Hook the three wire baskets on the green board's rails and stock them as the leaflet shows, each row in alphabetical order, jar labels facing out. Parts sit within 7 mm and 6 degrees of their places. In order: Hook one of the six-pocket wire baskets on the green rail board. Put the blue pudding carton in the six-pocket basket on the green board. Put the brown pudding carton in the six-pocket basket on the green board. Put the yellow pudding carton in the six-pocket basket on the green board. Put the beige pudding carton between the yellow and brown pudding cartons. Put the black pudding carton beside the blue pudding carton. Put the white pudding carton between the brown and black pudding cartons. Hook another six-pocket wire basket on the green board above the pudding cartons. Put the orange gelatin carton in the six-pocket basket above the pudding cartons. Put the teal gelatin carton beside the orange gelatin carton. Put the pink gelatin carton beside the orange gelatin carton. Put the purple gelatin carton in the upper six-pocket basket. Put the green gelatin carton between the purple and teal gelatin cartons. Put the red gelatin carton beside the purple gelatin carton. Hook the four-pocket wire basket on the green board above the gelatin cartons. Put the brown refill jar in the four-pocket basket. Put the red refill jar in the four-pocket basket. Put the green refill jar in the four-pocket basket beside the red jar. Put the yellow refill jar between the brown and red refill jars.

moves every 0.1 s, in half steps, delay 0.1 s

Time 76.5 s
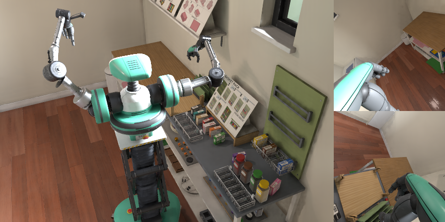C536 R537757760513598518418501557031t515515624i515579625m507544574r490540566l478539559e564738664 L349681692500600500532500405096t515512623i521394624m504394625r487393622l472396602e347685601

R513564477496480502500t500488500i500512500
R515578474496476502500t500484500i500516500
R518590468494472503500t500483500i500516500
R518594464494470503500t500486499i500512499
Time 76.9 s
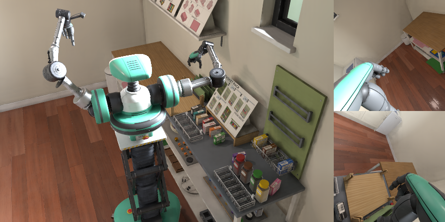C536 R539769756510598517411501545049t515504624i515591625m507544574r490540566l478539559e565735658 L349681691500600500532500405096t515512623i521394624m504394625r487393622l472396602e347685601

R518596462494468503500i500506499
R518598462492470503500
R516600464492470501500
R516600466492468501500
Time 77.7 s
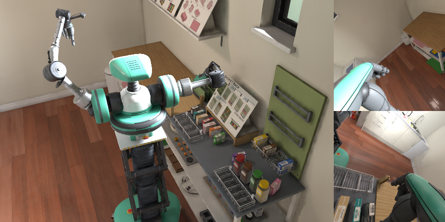C536 R546811740500600509400500501069t515490623i515604624m507544574r490540566l478539559e565739661 L349681691500600500532500405096t515512623i521394624m504394625r487393622l472396602e347685601

R516598464492468499500
R516596464492468499500
R514592465494472497500
R513582469494476497500
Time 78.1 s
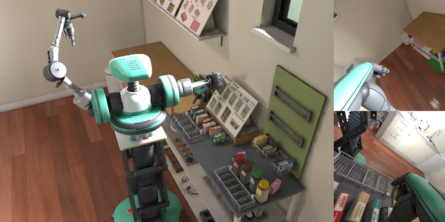C536 R549833732498600503403499478069t515490623i515604624m507544574r490540566l478539559e563746668 L349681691500600500532500405096t515512623i521394624m504394625r487393622l472396602e347685601

R511566475496482498500
R508548481498488498500
R505524489
R500506498
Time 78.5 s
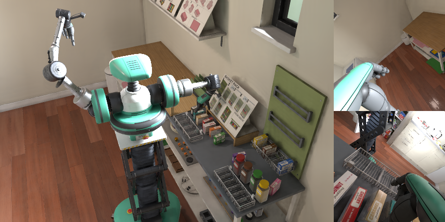C536 R552847726499600500407500464069t515490623i515604624m507544574r490540566l478539559e560753672 L349681691500600500532500405096t515512623i521394624m504394625r487393622l472396602e347685601

hold
hold
hold
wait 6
Re501510494
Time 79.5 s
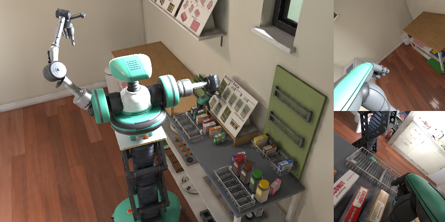C536 R552848726500600501407500464069t515490623i515604624m507544574r490540566l478539559e560753673 L349681691500600500532500405096t515512623i521394624m504394625r487393622l472396602e347685601

hold
Re503514492
R500498502
Re501510490
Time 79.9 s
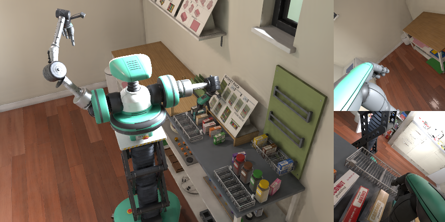C536 R552848727500600501407500464069t515490623i515604624m507544574r490540566l478539559e560755671 L349681691500600500532500405096t515512623i521394624m504394625r487393622l472396602e347685601

hold
Re501516490
hold
Re502524486
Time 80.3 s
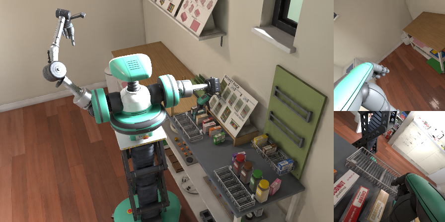C536 R552848727500600501407500464069t515490623i515604624m507544574r490540566l478539559e560757670 L349681691500600500532500405096t515512623i521394624m504394625r487393622l472396602e347684601

Re500528482
Re500534484
Re496538481
R500500500e492546479
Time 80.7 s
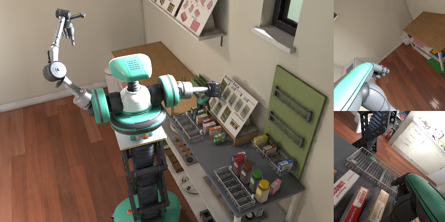C536 R552848726500600501407500464069t515490623i515604624m507544574r490540566l478539559e561763667 L349681691500600500532500405096t515512623i521394624m504394625r487393622l472396602e347684601

Re490546483
Re486548484
R500500500e481552488
Re475554489
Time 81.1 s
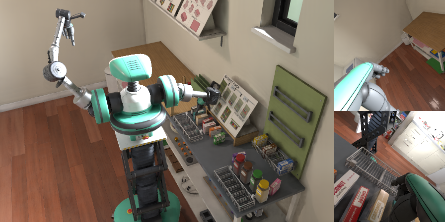C536 R552848726500600501407500464069t515490623i515604624m507544574r490540566l478539559e558773663 L349681691500600500532500405096t515512623i521394624m504394625r487393622l472396602e347685601

Re475550493
R500500500
hold
hold
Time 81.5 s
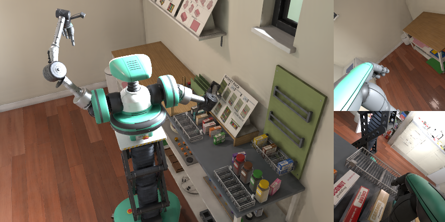C536 R552848726499600501407500464069t515490623i515604624m507544574r490540566l478539559e554782661 L349681691500600500532500405096t515512623i521394624m504394625r487393622l472396602e347685601

hold
R498516504500502502500
R497532506
R498540504498500500500
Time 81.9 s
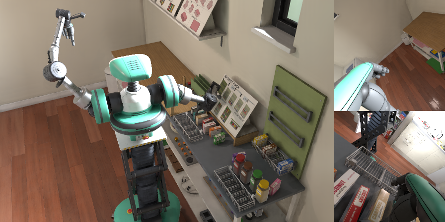C536 R552850727499600500407499464069t515490623i515604624m507544574r490540566l478539559e554782662 L349681691500600500532500405096t515512623i521394624m504394625r487393622l472396602e347685601

R498540504
R500534502500500500500
R500526500
R500514498
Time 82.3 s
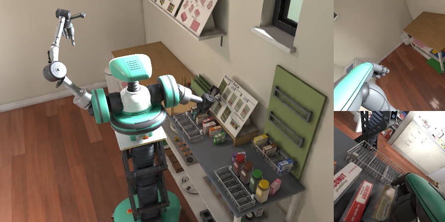C536 R551858727499600500407499464069t515490623i515604624m507544574r490540566l478539559e550785665 L349681691500600500532500405096t515512623i521394624m504394625r487393622l472396602e347685601

hold
hold
hold
Rt500506501i500497501
Rt500508501i500495501
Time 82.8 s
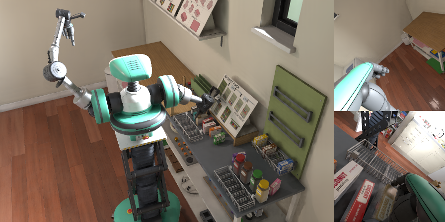C536 R551859727499600500407499464069t515490624i515604624m507544574r490540566l478539559e549786666 L349681691500600500532500405096t515512623i521394624m504394625r487393622l472396602e347685601

Ri500495501
Rt500505500i500496500
Rt500501500i500499500
Rt500507501i500493501m500500499r500500499l500500499
Rt500514502i500486503m500500497r500500497l501500497
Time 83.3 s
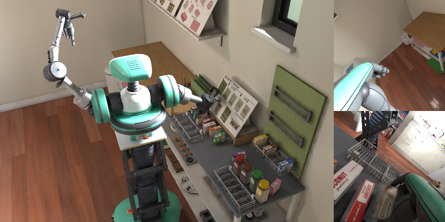C536 R551860727499600500407499464059t515497624i515599625m507544574r490540566l478539559e549786666 L349681691500600500532500405096t515512623i521394624m504394625r487393622l472396602e347685601

Rt500518502i500482503
Rm500500497r500500497l501501497
Rt501518501i501482502m500500497r500500497l501501497
R500498502m500500497r500500497
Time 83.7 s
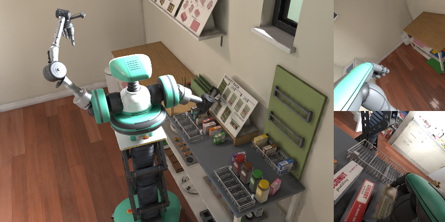C536 R551859727499600500407499464056t515499625i515596626m507544570r490540563l479539556e549786666 L349681691500600500532500405096t515512623i521394624m504394625r487393622l472396602e347685601

R500482502m500500497r500500497l500500498
R500460500
R498436498t500518501i500484501m500500497r500501497l500500498
R492422495
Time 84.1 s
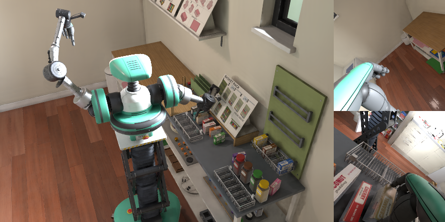C536 R551854727499600500407499464056t515498625i515596626m507544567r490540559l479540553e551784664 L349681692500600500532500405096t515512623i521394624m504394625r487393622l472396602e347685601

R477416489500502500500m500500497l500501499
R462422484500506500500m500501498r500501499l500501499
R452440479500518502500
R446458476498530502500
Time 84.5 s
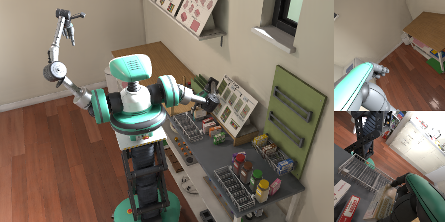C536 R546837725500600501405500467056t515499625i515596626m507544563r490541557l479541552e556780656 L349681691500600500532500405096t515512623i521394624m504394625r487393622l472396602e347685601

R441472471498536502500r499501499l500501499
R441480469500538502500
R448482460500538502500
R461482449500538502500
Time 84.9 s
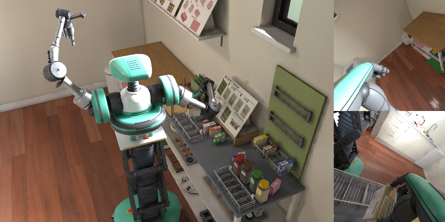C536 R533832718499600500400499493057t515499625i515596626m507545563r490542556l478542551e555786643 L349681691500600500532500405096t515512623i521394624m504394625r487393622l472396602e347685601

R487482440500538502500
R513484437500538502500
R531484439500536502500
R540486444498536502500
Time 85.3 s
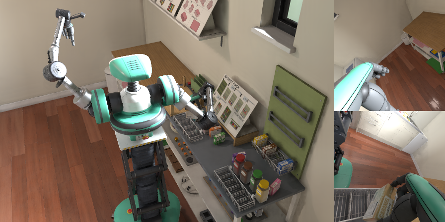C536 R532828706498600501402498522057t515499625i515596626m507545563r490542556l478542551e550790624 L349681691500600500532500405096t515512623i521394624m504394625r487393622l472396602e347685601

R546488449498536500500
R548488451498536500500
R549488453500536500500
R551488453500538500500
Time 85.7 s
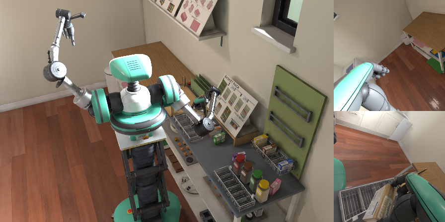C536 R542825695498600501412498547057t515499625i515596626m507545563r490542556l478542551e543791609 L349681691500600500532500405096t515512623i521394624m504394625r487393622l472396602e347685601

R553488454498538500500
R553490456498536500500
R555490458500536500500
R555490458500536500500
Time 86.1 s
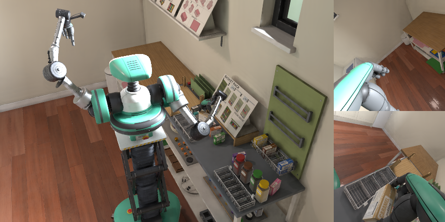C536 R553823685498600501428497570057t515499625i515596626m507545563r490542556l478542551e536790600 L349681691500600500532500405096t515512623i521394624m504394625r487393622l472396602e347685601

R555490458500536500500
R555490458500536500500
R555490458500538500500
R555490460500538500500e477506489
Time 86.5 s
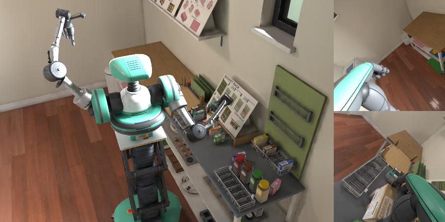C536 R565821677497600502450497586057t515499625i515596626m507545563r490542556l478542551e530790594 L349681691500600500532500405096t515512623i521394624m504394625r487393622l472396602e347685601

R555490460498536500500e478516502
R555490460498536500500e482512500
R557490460500538498500
R557490458500538498500
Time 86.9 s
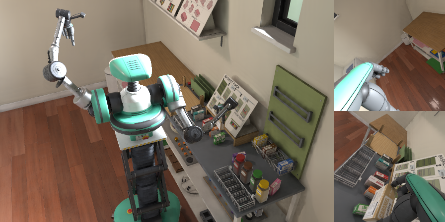C536 R577820668498600502476497597057t515499625i515596626m507545563r490542556l478542551e526791593 L349681691500600500532500405096t515512623i521394624m504394625r487393622l472396602e347685601

R555488458500536500500
R555488458500536500500
R555490460500538500500e495512509
R555490460500538498500e496518516
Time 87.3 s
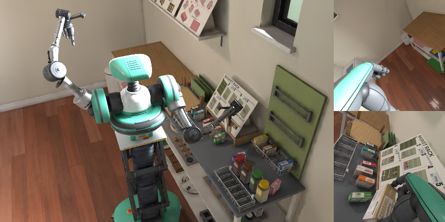C536 R589818659498600503503497600057t515499625i515596626m507545563r490542556l478542551e525790591 L349681691500600500532500405096t515512623i521394624m504394625r487393622l472396602e347685601

R555490460498536498500e501508508
R555490460498536500500
R555488460500538500500
R555488458500538498500
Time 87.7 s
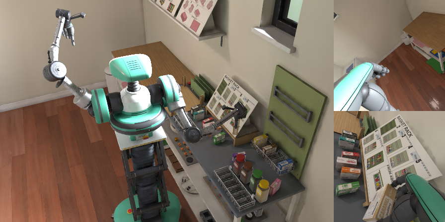C536 R601816650498600503530497595057t515499625i515596626m507545563r490542556l478542551e525792593 L349681691500600500532500405096t515512623i521394624m504394625r487393622l472396602e347685601

R557490458500536498500e509500505
R555492460498536498500e514510522
R557494462498538498500e516510522
R557494462500538498500
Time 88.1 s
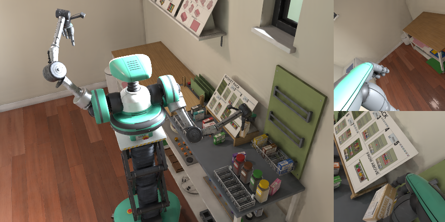C536 R614814642500600503555497583057t515499625i515596626m507545563r490542556l478542551e527792595 L349681691500600500532500405096t515512623i521394624m504394625r487393622l472396602e347685601

R557498462500536500500
R557498462498536500500
R558502464498538498500
R560508466500538498500
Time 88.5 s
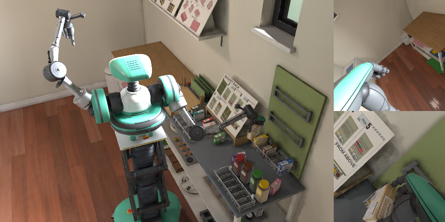C536 R626814634500600503576498565057t515499625i515596626m507545563r490542556l478542551e531791597 L349681691500600500532500405096t515512623i521394624m504394625r487393622l472396602e347685601

R559518474500536498500
R555528480498536498500
R541534491498526498500
R528534501498516498500
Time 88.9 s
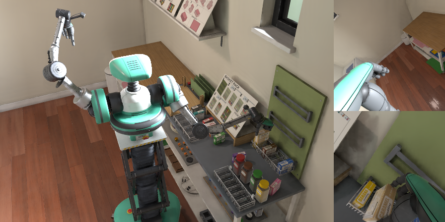C536 R638819628501600503590498543057t515499625i515596626m507545563r490542556l478542551e536790600 L349681691500600500532500405096t515512623i521394624m504394625r487393622l472396602e347685601

R514522504
R504508502
hold
hold
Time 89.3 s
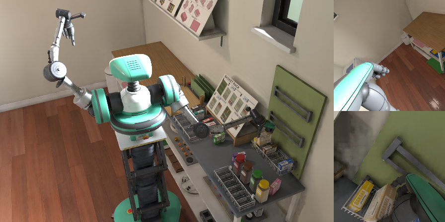C536 R641823629502600502592498539057t515499625i515596626m507545563r490542556l478542551e538790602 L349681691500600500532500405096t515512623i521394624m504394625r487393622l472396602e347685601

R509506507
R519516512498500502500
R521530512
R517540510
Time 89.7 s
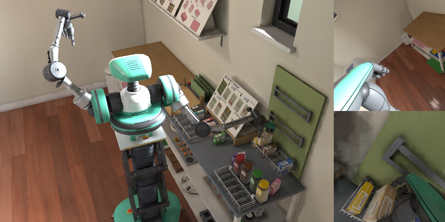C536 R644825630501600501592499539057t515499625i515596626m507545563r490542556l478542551e539790604 L349681691500600500532500405096t515512623i521394624m504394625r487393622l472396602e347685601

R508548505
R502550502
R498546500
R498538500
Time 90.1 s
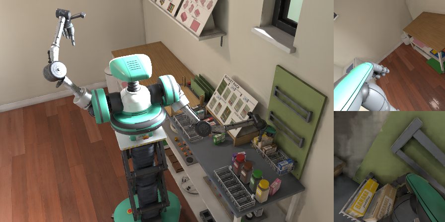C536 R645836631501600501592499539057t515499625i515596626m507545563r490542556l478542551e541791607 L349681691500600500532500405096t515512623i521394624m504394625r487393622l472396602e347685601

R500530500
R500522498498500500500
R500510500
hold
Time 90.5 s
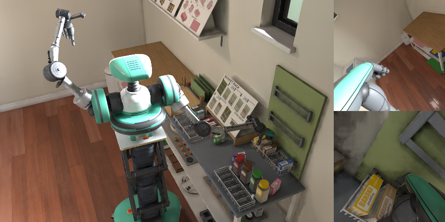C536 R645842631501600501592499539057t515499625i515596626m507545563r490542556l478542551e540793609 L349681691500600500532500405096t515512623i521394624m504394625r487393622l472396602e347685601

hold
hold
R500500500t500509501i500492501
R500500500t499500500i500499500
Rt500499500i500501500
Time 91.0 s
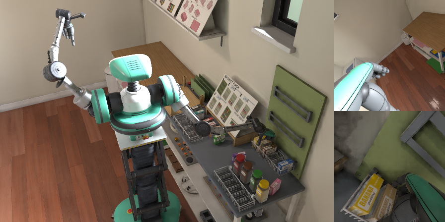C536 R645842631501600501592499539057t515499625i515596626m507545563r490542556l478542551e540793609 L349681691500600500532500405096t515512623i521394624m504394625r487393622l472396602e347685601

Rt500498500i500501500
Rt500499500i500501500
Rt500498500i500502500
Rt500496499i500504499m500499504r500500503l500499503
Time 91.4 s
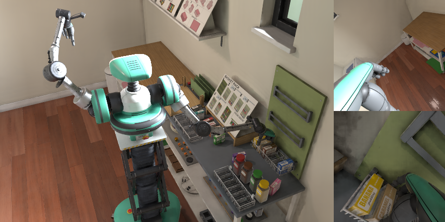C536 R645842631501600501592499539061t515496625i515599625m507545563r490542556l478542551e540793609 L349681691500600500532500405096t515512623i521394624m504394625r487393622l472396602e347685601

Rt500496499m500499507r500499504
Rt500496499m500499507r501497504l501498506
Ri500504499m500500506r500499505l501499503
Rm500500504r500500504
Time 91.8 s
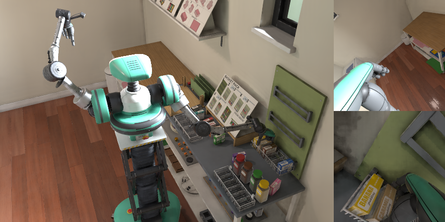C536 R645842631501600501592499539065t515491624i515599626m507543570r490541560l478540554e540793609 L349681691500600500532500405096t515512623i521394624m504394625r487393622l472396602e347685601

Rr500501503l500500502
Rr500500502
Rm500500501r500500502
R500490500l500500502
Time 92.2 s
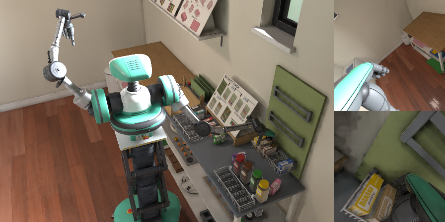C536 R645842631501600501592499539069t515490623i515604624m507543573r490541565l478540558e540793609 L349681691500600500532500405096t515512623i521394624m504394625r487393622l472396602e347685601

R500472500
R498454500
R490440497
R473440489
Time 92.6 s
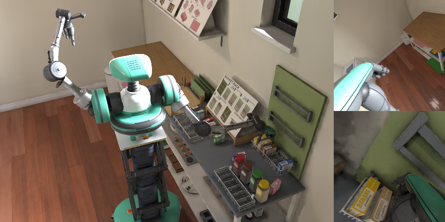C536 R645835631501600501592499539069t515490623i515604624m507543574r490541566l478540559e540792607 L349681691500600500532500405096t515512623i521394624m504394625r487393622l472396602e347685601

R448448476
R427460468498500500500
R409470464496498500500e422524461
R400480481494498499500
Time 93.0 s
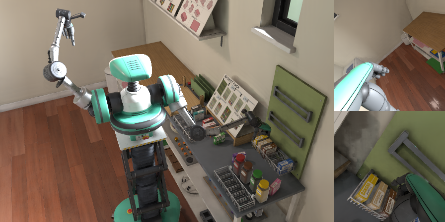C536 R633825625502600499592498539069t515490623i515604624m507543574r490541566l478540559e532793599 L349681691500600500532500405096t515512623i521394624m504394625r487393622l472396602e347685601

R398492509494498499500
R403500541494498499500e424538510
R412506567494498499500e437536519
R422510582494498499500
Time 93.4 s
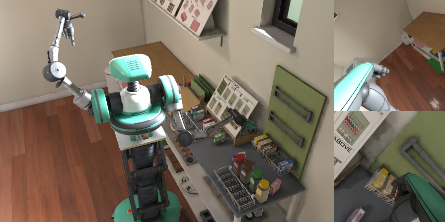C536 R612823629504600495592498540069t515490623i515604624m507543574r490541566l478540559e514800596 L349681691500600500532500405096t515512623i521394624m504394625r487393622l472396602e347685601

R431512591492498499500
R437512596492498499500
R441512596494498499500
R447512599494498499500e498514522
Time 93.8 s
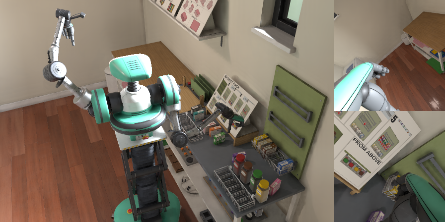C536 R597825648506599489591499541069t515490623i515604624m507543574r490541566l478540559e505805601 L349681691500600500532500405096t515512623i521394624m504394625r487393622l472396602e347685601

R448512601494498499500e520496500
R450512603494498497500e544484487
R452514601494498497500e557484494
R452516601494498499500e554500524
